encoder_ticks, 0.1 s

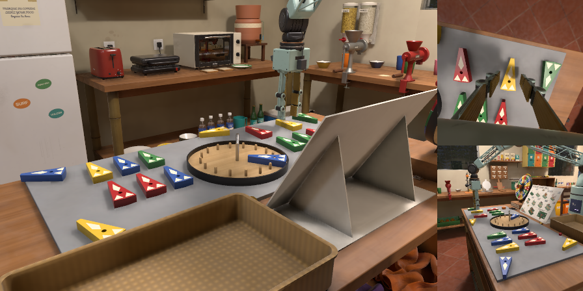R joints 25 67 60 0 54 -28, 957 -426 75, 0 0 -100, 6 -100 0, 62. Torso joints 249. Base. Camera 6 592 431, 76 -55 -34, -59 -81 -1
2329,2805,2727,2048,2660,1727,62,249,0,0,2048

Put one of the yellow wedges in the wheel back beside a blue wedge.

2329,2812,2729,2048,2650,1727,62,249,0,0,2048
